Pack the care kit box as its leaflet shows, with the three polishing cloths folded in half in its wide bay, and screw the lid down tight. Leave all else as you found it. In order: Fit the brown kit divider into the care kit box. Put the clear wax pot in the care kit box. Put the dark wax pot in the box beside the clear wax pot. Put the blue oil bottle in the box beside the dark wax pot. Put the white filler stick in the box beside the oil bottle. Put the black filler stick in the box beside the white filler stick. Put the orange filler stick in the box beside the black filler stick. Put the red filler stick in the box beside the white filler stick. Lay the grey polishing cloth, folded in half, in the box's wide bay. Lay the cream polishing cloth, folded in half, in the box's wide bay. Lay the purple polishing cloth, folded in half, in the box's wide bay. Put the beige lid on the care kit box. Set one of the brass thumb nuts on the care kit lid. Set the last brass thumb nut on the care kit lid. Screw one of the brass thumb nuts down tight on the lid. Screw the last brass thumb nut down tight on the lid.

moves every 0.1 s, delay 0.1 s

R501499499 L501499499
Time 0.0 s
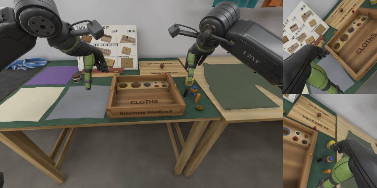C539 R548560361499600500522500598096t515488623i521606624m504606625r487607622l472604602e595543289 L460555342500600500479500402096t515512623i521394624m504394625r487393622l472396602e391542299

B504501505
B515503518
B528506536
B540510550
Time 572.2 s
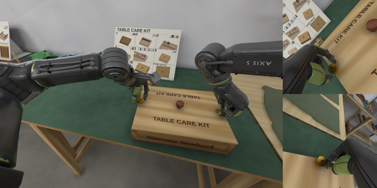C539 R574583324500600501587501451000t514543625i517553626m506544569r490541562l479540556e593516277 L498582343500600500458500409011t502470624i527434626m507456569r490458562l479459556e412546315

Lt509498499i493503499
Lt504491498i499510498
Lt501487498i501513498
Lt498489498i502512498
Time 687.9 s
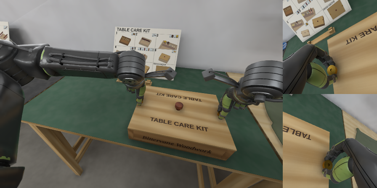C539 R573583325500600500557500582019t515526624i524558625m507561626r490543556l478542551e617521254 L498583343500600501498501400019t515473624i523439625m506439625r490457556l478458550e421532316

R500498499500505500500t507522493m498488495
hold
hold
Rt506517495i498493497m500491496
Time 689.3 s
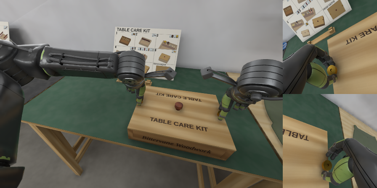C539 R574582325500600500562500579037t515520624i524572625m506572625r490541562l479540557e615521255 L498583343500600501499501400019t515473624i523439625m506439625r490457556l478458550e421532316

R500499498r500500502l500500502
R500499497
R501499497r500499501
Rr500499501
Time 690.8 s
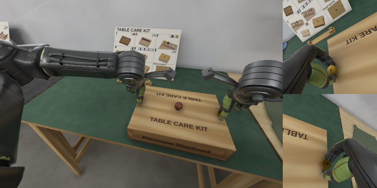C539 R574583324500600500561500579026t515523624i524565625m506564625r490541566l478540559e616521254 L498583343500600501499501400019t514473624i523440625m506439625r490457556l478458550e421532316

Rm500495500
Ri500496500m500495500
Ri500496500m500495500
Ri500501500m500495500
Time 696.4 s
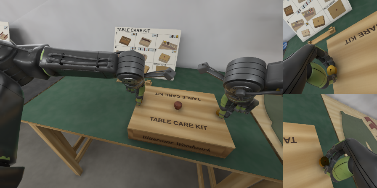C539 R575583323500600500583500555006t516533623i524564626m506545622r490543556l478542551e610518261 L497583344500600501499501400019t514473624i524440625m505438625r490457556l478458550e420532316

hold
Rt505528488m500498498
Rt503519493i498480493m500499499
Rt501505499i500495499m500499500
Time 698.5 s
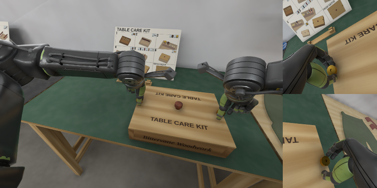C539 R574582324500600500583500556038t515520624i524573625m506573625r490540566l479539560e610518261 L498583343500600501498501400019t515473624i524440625m506439625r490457556l478458550e421532316

hold
hold
R500499499
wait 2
R500499502e497497501
R500499505
R499499505
R500500505
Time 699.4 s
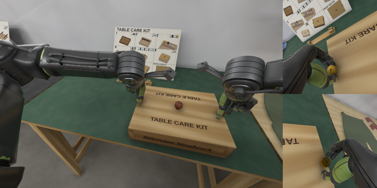C539 R574582325500600500583500556038t515520624i524573625m506573625r490540566l479539560e610517261 L498583343500600501498501400019t515473624i524440625m506439625r490457556l478458550e421532316

Lt501485496i499507498m500508497
hold
hold
Rt500505500i500495500m500495500
hold
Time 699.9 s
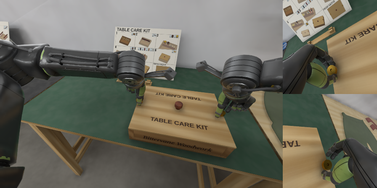C539 R574583326500600500583500556038t515520624i524573625m506573625r490540566l479539560e609518262 L498583343500600501498501400019t515473624i524440626m506439626r490457556l478458550e421532316

Ri500495500m500495500
Rt500499500i500495500m500495500
Ri500495500m500495500
Ri500495500m500495500
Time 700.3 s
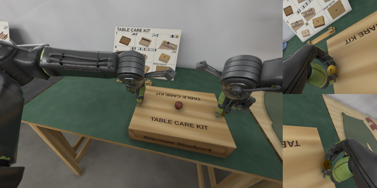C539 R574583326500600500583500556029t515523624i524567625m506567625r490540566l479539560e609518262 L498583343500600501498501400019t515473624i524440626m506439626r490457556l478458550e421532316

Ri500495500m500495500
Ri500495500m500495500
Ri500495500m500495500
Rm500495500
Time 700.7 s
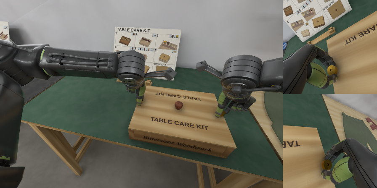C539 R574583326500600500583500556024t515522624i524561626m506561625r490540566l479539560e609518262 L498583343500600500498500400019t515473624i524440626m506439626r490457556l478458550e421532316

R499499499t501509498i499496498m500497498l500500499
Rt501518496i498493497m499494496r500500497l500500497
Rt502525493i498490496m499491495
Rt502523494r500500497
Rt502523494i498489496m500489495r500500497l501501498
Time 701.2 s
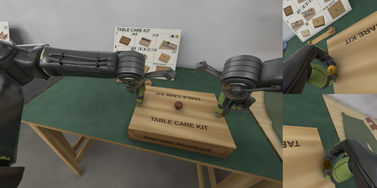C539 R574583326500600500583500556019t515525624i524559625m506559625r490540563l479539557e609518262 L498583343500600501498501400019t515473624i524440626m506439626r490457556l478458550e421532316

Rl501501498
Rr500500497l501501498
Rr500500497l500500498
hold
Rr500501497l500500498
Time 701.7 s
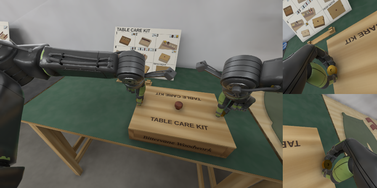C539 R574583326500600500583500556019t515525624i523559625m507559625r490540559l479540554e609518262 L498583343500600500498500400019t515473624i524440626m506439626r490457556l478458550e421532316

hold
L499499499500502500500
Rr499501499l500501499 L499499499500505500500
L500499499500508500500
L500499499500508500500t500483495i498508497
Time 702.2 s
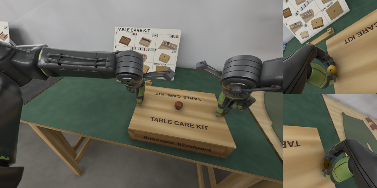C539 R574583326500600500583500556019t515525624i523559625m507559625r490541557l478541552e609518262 L497583343500600501493501400019t516473624i524440626m506439625r490457556l478458550e420533316

Rr500502499l500501499 L499499499500508500500t499481494i498509496m500509496
L500499499500508500500t499479493i498510496m500510495
L500499499500508500500t499478493i498511496
L499499499500508500500
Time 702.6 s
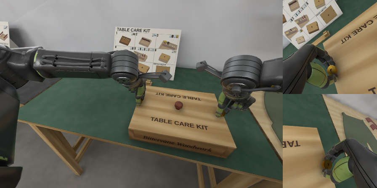C539 R574583326500600500583500556019t515525624i523559625m507559625r490543556l478542551e609518262 L498583343500600500481500402019t516473624i524439625m506439625r490457556l478458550e417534315

L499499499500508500500
L500499499500508500500
L500499500500507500500
L499499500500505500500
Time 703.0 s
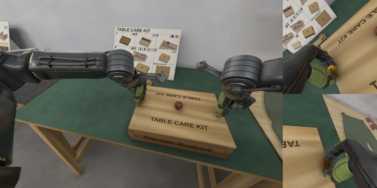C539 R574583326500600500583500556019t515525624i523559625m507559625r490543556l478542551e609518262 L498583343500600500470500405019t517473624i524439625m506439625r490457556l478458550e414535314

L499499499500503500500t497478493
L500499499500503500500
L500499499500503500500
L499498499500503500500
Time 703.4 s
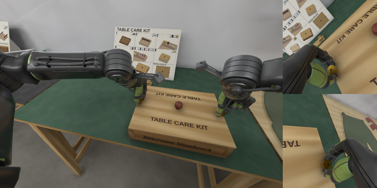C539 R574583326500600500583500556019t515525624i523559625m507559625r490543556l478542551e609518262 L498583343500600500465500406019t517473624i524439625m506439625r490457556l478458550e413536314

L500499499500499500500
hold
hold
Rt501523493 Lt496478492m500509496
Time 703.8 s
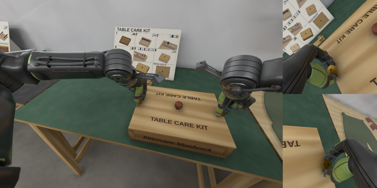C539 R574583326500600500583500556019t515525624i523559625m507559625r490543556l478542551e609518262 L498583343500600500466500406019t517473624i524439625m506439625r490457556l478458550e413536314

hold
L500499499500502500500
L500499499500504500500
L499499499500505500500
L499499499500506500500
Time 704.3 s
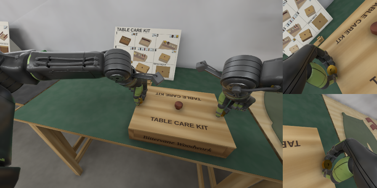C539 R574583326500600500583500556019t515525624i523559625m507559625r490543556l478542551e609518262 L498583343500600500462500407019t516473624i524439625m506439625r490457556l478458550e412536314

L500499499500506500500
L500499499500506500500t496479493
L500499499500506500500
L500499499500506500500
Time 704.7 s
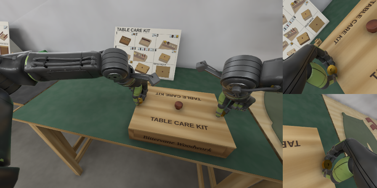C539 R574583326500600500583500556019t515525624i523559625m507559625r490543556l478542551e609518262 L498583343500600500455500411019t516473624i524439625m506439625r490457556l478458550e411538313

L500499499500507500500
L500499499500507500500
L500499499500506500500
L500499499500506500500
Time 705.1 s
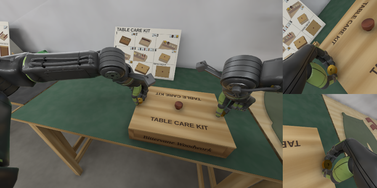C539 R574583326500600500583500556019t515525624i523559625m507559625r490543556l478542551e609518262 L498583343500600500447500415019t516473624i524439625m506439625r490457556l478458550e409539312

L500499499500506500500
L500499499500506500500
L500499499500506500500
L500499499500506500500
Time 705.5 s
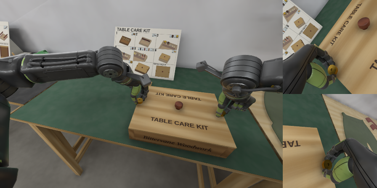C539 R574583326500600500583500556019t515525624i523559625m507559625r490543556l478542551e609518262 L498583344500600500440500420018t513472624i524439625m506441625r490457556l478458550e408540312

L500499499500505500500
hold
Lt500479494i498513496m500506498
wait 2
L501499498500506500500
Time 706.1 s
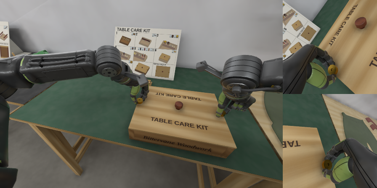C539 R574583326500600500583500556019t515525624i523559625m507559625r490543556l478542551e609518262 L497583344500600500436500423018t513472624i524438626m506441625r490457556l478458550e407540312

L501499498500511500500
L501499498500513500500
L501499498500514500500t501479493i498514495
L501499498500514500500e498502499
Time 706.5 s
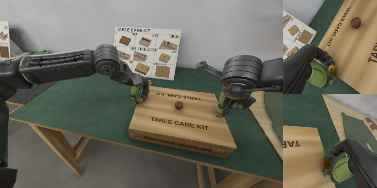C539 R574583326500600500583500556019t515525624i523559625m507559625r490543556l478542551e609518262 L498583343500600500427500432018t513472624i523438626m506441625r490457556l478458550e406542311

L501499498500513500500
L501499498500514500500
L501499498500514500500
L501499498500514500500
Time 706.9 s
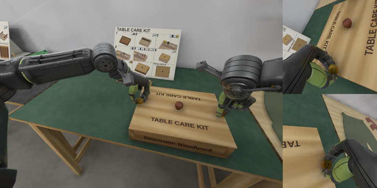C539 R574583326500600500583500556019t515525624i523559625m507559625r490543556l478542551e609518262 L498583343500600500415500448018t516473624i523438626m506442625r490457556l478458550e405543311

L501499498500513500500
L501499498500508500500
Lt495478492m501503498
hold
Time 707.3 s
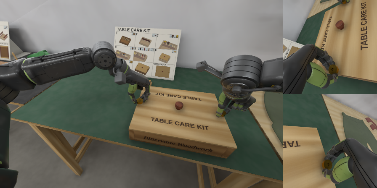C539 R574583326500600500583500556019t515525624i523559625m507560625r490543556l478542551e609518262 L498583343500600500408500462018t518473624i523437626m506443624r490457556l478458550e405545311

hold
Rt501522493i499490496m499489495 Lt497489497i499508497m500502499
Lt500500501i500500501m499500500
Lt500502500i500498500m499498500
Lt500504500i500496500m500496500
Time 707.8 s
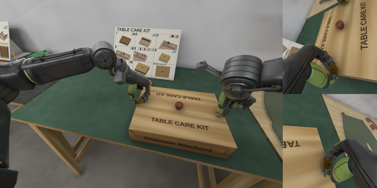C539 R574583326500600500583500556019t514525624i524559625m506560625r490543556l478542551e609518262 L498583343500600500408500462019t518474624i523437626m506443624r490457556l478458550e405545311

Lt499507499i500490499m500487500r500501502l500501501
L500500499t498506499i500492499m501485500r500502506l501503503
Lt498502500i500495500m500490501r500501504l500502504
Lt498498501r500503504l501502506
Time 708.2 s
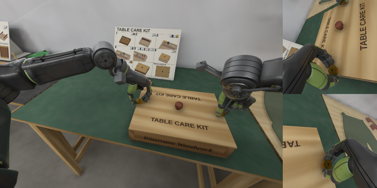C539 R574583326500600500583500556019t515525624i524559625m506560625r490543556l478542551e609518262 L498583343500600500407500463035t517481624i523429626m506432624r490458558l478459552e405545312

Lt499497501i500501500m500501501r500501505
Ll501500504
L500499498l500500502
Lr500500502l500500502
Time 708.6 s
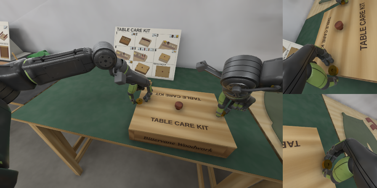C539 R574583326500600500583500556019t515525624i524559625m506560625r490543556l478542551e609518262 L498583343500600500407500463035t515479625i523428625m506428626r490460564l479461558e405545312

L501499498
L501499498r500500501
hold
L500499498
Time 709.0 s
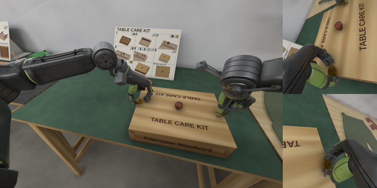C539 R574583326500600500583500556019t515525624i524559625m506560625r490543556l478542551e609518262 L498583343500600500407500463035t515479625i523429625m506429626r490460566l479461559e405545312

hold
hold
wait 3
L501499499
hold
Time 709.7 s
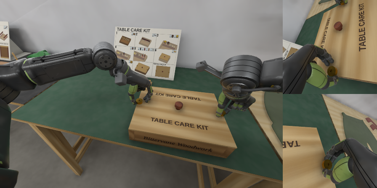C539 R574583326500600500583500556019t515525624i524559625m506560625r490543556l478542551e609518262 L499583342500600500407500463035t515479625i523429625m506429626r490460566l479461560e405545312

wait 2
Lt500494500i500505500m500506500
hold
Lt500499500i500505500m500506500
Li500505500m500506500
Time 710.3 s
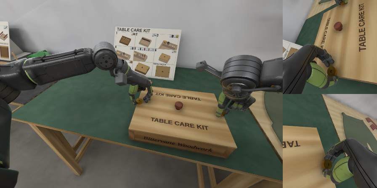C539 R574583326500600500583500556019t515525624i524559625m506560625r490543556l478542551e609518262 L499583342500600500407500463030t515477625i523432625m506433626r490460566l479461560e406545312

Lt500500499i500505500m500506500
Li500505500m500506500
Li500505500m500506500
Rt502522493i498490497m499489496 Li500505500m500501500
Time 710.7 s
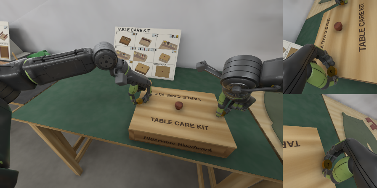C539 R574583326500600500583500556019t515525624i524559625m506560625r490543556l478542551e609518262 L499583342500600500407500463024t515478625i523438625m506439626r490460566l479461560e406545312

Li500505500m500500499
L499499499i500505500
Lt500498500i500502500m500502499
Lt500489498i499504498m500506498r500500499l500500499
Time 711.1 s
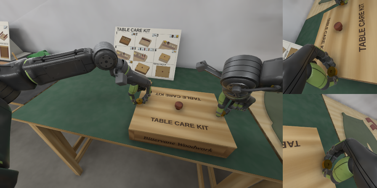C539 R574583326500600500583500556019t515525624i524559625m505560626r490543556l478542551e609518262 L499583342500600500407500463022t515478624i524442626m506440626r490460566l479461560e406545312

Lt501481495i498508496m500510496r500500497l500500497
Lt502475493i498511495m499512495l501500497
Lr500500497
Li498511496m499513495r500500497l501499497
hold
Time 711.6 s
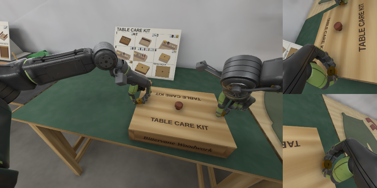C539 R574583326500600500583500556019t515525624i524559625m505559626r490543556l478542551e609518262 L499583342500600500407500463018t515475624i524444625m506441625r490460562l479461557e406545312

Lr500500497
Lr500500497l500500498
hold
hold
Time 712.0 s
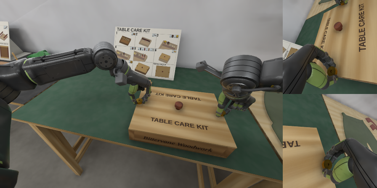C539 R574583326500600500583500556019t515525624i524559625m505559626r490543556l478542551e609518262 L499583342500600500407500463018t515476624i524444625m507441626r491460559l479460554e405545312

L500499499500501500500t503470490i497514494m499515492r500499498l500499498
L500499499500502500500t503469489m499516492
L500499499500503500500
L500499499500505500500r499499499l500499499
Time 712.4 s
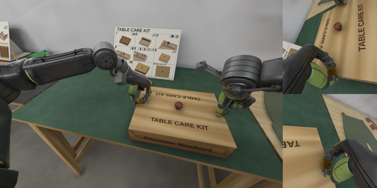C539 R574583326500600500583500556019t515525624i524559625m505559626r490543556l478542551e609518262 L499583342500600500406500465018t516475624i524444625m508441626r491459557l479459551e406545312

L500499498500507500500
L500499498500509500500
L500499499500511500500t501469489i497515494m497516492r500498500
L500499499500512500500e503500502
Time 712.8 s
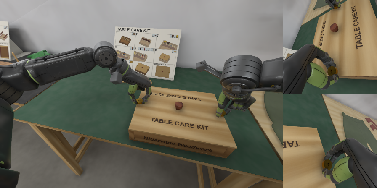C539 R574583326500600500583500556019t515525624i524559625m505559626r490543556l478542551e609518262 L499583342500600500403500476018t518475624i524444625m508442625r490459556l478458551e406546312

L500499498500513500500
L500499498500514500500t497469489m498514493
L499499498500514500500
L499499498500514500500t494469488m498513493r500500499
